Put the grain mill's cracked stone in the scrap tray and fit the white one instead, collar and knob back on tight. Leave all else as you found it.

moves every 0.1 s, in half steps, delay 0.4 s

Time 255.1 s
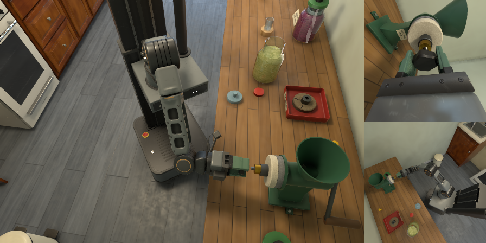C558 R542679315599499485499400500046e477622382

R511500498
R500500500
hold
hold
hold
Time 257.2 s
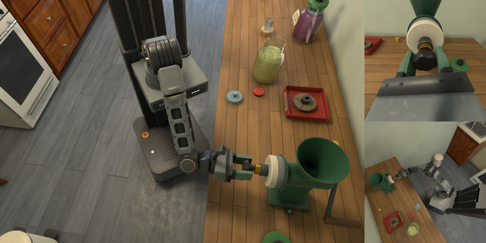C558 R545679315599499485485487402046e479623382

R497498500601498484500
R497498500600498481500
R497498500600498481500
R494500501602498482500
R494500501602498482500
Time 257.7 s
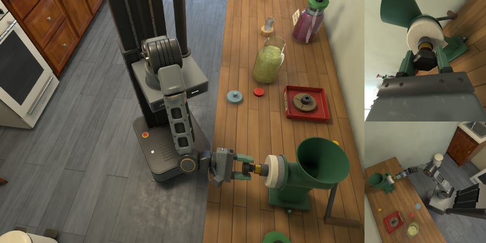C558 R545679315599500484490573433046e479622382

R493500500597498481500
R493500500581498484500
R493500500561500486500
R492500501534500491500
hold
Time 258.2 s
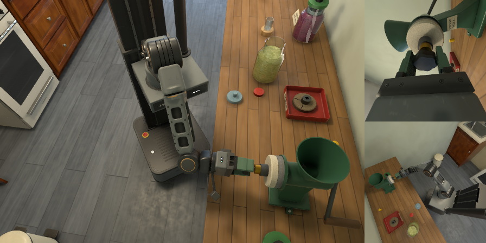C558 R545679315599500485503598519046e479622383

hold
hold
R497498500500500500500
hold
R497498500498500499500
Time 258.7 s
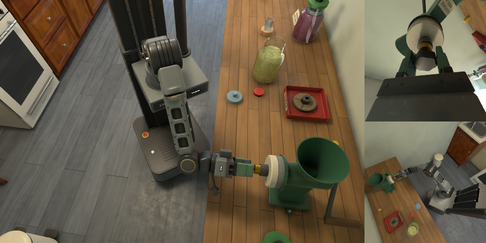C558 R545679315599500486509578561046e478623382

hold
R500500500500500500500
hold
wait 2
R494500501494502501510
R491500498487502500500
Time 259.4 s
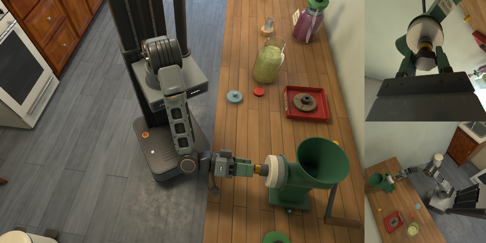C558 R545679315599500486509578562046e479623382

R493500500470502503500
R493500500451502505500
R493500500424502510500
R497500500401502515500
R502500501389500516500
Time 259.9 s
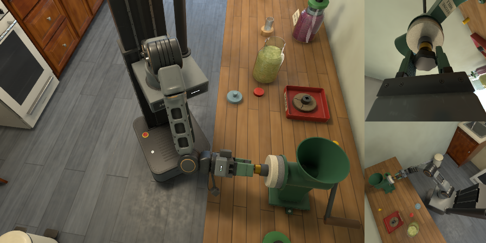C558 R545679315599500486508582557046e478622382

R503500500389500516500
R501500498389502516500
R500500500389502516500
R500500500388500518500
R500500500388500518500
